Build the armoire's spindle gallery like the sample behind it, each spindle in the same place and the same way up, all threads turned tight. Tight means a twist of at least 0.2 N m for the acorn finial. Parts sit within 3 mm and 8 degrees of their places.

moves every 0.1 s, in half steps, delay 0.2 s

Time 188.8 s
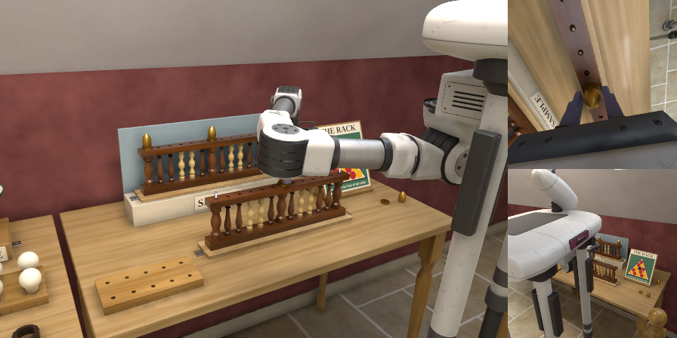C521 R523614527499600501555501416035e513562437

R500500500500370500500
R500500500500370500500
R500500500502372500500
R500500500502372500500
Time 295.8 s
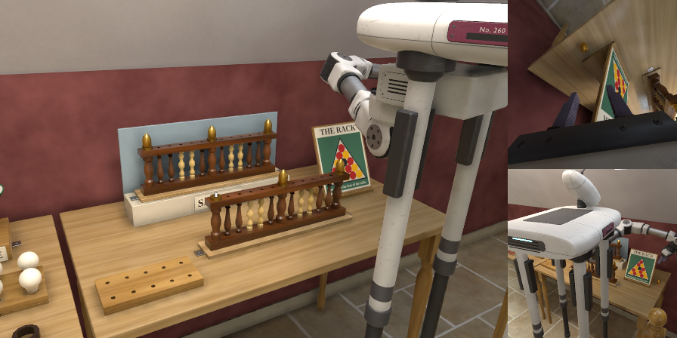C521 R613609630461592492518499402051e565545579

R500618498
R500604498
R500580498
R500550500
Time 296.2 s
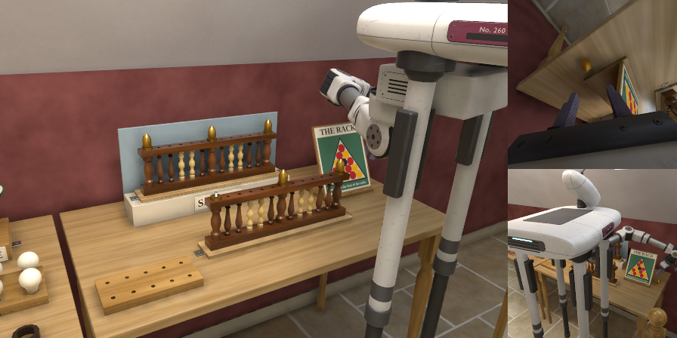C521 R613633630461592492518499402051e566558582

R500522500
hold
hold
hold
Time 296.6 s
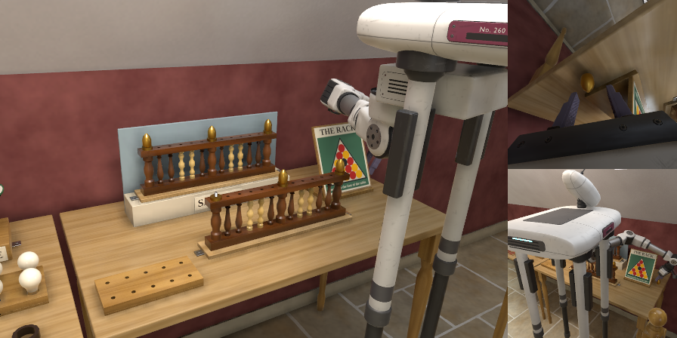C521 R613645630461592492518500402051e567564582

R495508505
R492518511
R495532509
R497540504
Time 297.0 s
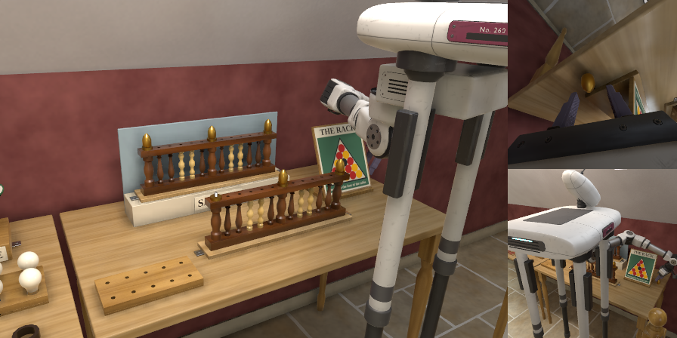C521 R613646631461592493518500402051e567564582

R500540500
R500532500502500500460
R502518500500500500460
R500506500500500500460
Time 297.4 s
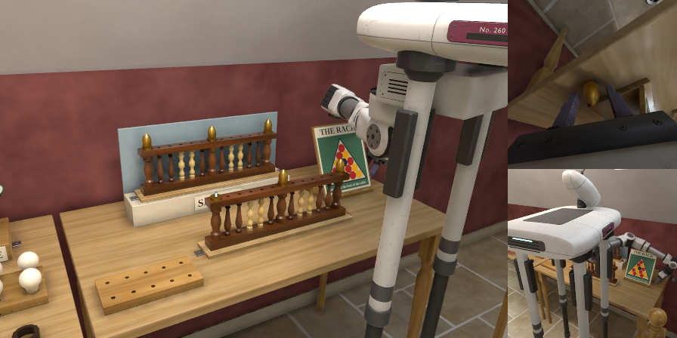C521 R612653632461592493518500402051e568568583

hold
hold
R500500500500500500463
hold
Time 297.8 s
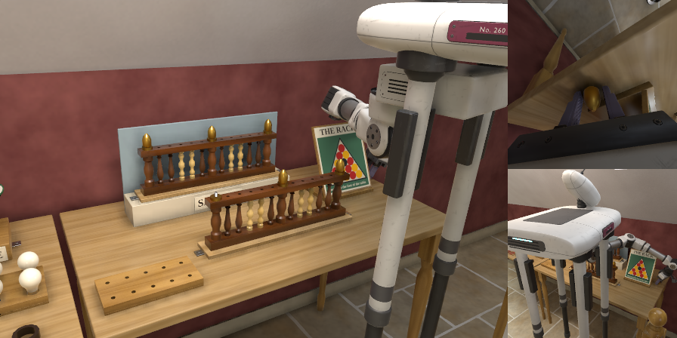C521 R612655631461592493518500402030e569570583

hold
R500496500
R500478500
R500452502
R500418502
R500394500
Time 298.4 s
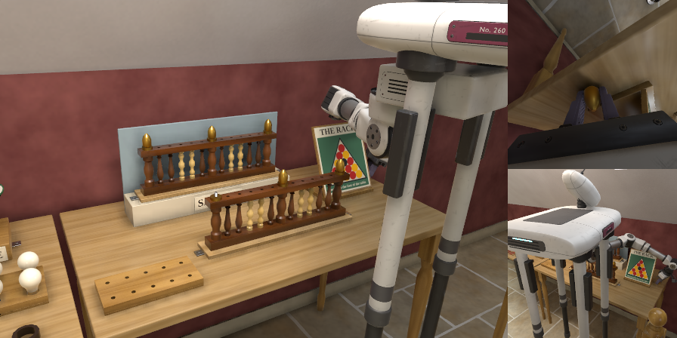C521 R612653631461592493518500402026e569569583

R500380502
R500378502
R500378500
R500378500
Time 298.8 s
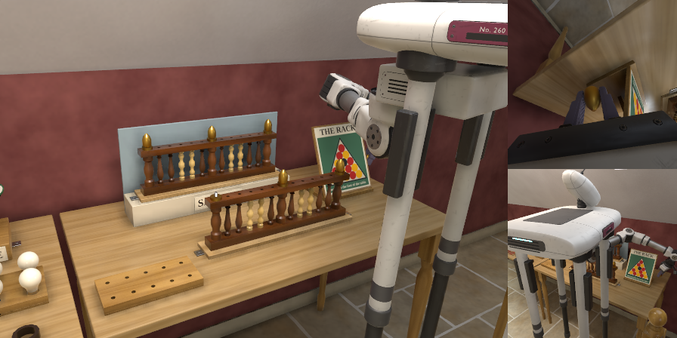C521 R612634632461592493518500402026e566558582

R498378502
R498378502
R495380495500496500500
R486388486500490500500
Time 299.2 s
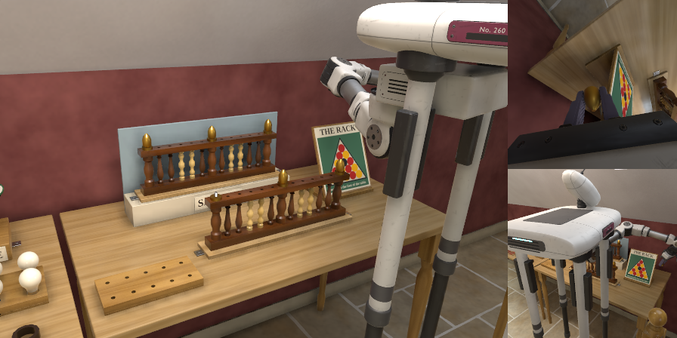C521 R612609632461592493517500402026e565546579

R461418460500474502500
R436454433500458502500
R418488416498446500500
R415504410498444500500
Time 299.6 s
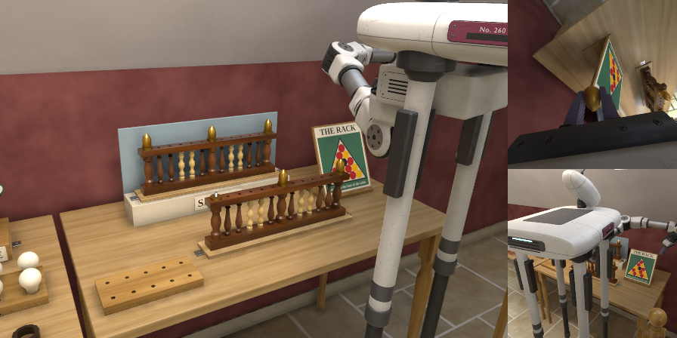C521 R609588628462592490525500403026e563535574

R415512408498442500500
R417514408498442500500
R417514410498442500500
R417516410498442500500e403506423
